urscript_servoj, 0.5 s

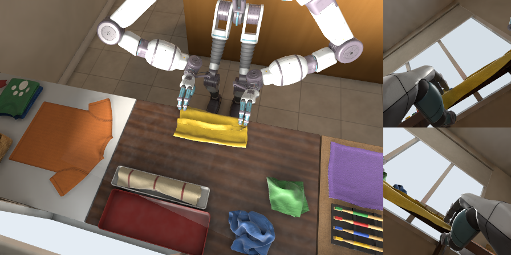R joints 74 51 -116 126 -65 -98 112, 515 -147 778, 85 -1 -53, 53 1 85, 30, tips 22 33 153, 30 83 154, 6 83 154. L joints 27 49 -62 123 -81 -68 105, 524 146 767, 87 1 -50, -50 0 -87, 60, tips 21 -18 153, 30 -98 155, 6 -98 155. Torso joints 435. Base. Camera 1101 118 1812, -42 -17 -89, -26 96 -7
servoj([1.2879, 0.8870, -2.0316, 2.2053, -1.1390, -1.7164, 1.9510]) # right
rq_move(190) # right
set_thumb([0.022, 0.033, 0.153]) # right
set_index([0.030, 0.083, 0.154]) # right
set_middle([0.006, 0.083, 0.154]) # right
servoj([0.4762, 0.8506, -1.0745, 2.1462, -1.4158, -1.1946, 1.8298]) # left
rq_move(127) # left
set_thumb([0.021, -0.018, 0.153]) # left
set_index([0.030, -0.098, 0.155]) # left
set_middle([0.006, -0.098, 0.155]) # left
set_torso([0.435])
set_base([0.000, 0.000, 0.0000])

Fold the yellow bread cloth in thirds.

servoj([1.2639, 0.8974, -2.0019, 2.2166, -1.1500, -1.7023, 1.9353]) # right
rq_move(215) # right
set_thumb([0.022, 0.038, 0.153]) # right
set_index([0.030, 0.077, 0.154]) # right
set_middle([0.006, 0.077, 0.154]) # right
servoj([0.4668, 0.8575, -1.0743, 2.1695, -1.4169, -1.2014, 1.8153]) # left
rq_move(191) # left
set_thumb([0.021, -0.035, 0.153]) # left
set_index([0.030, -0.082, 0.155]) # left
set_middle([0.006, -0.082, 0.155]) # left
set_base([0.000, 0.000, -0.0001])
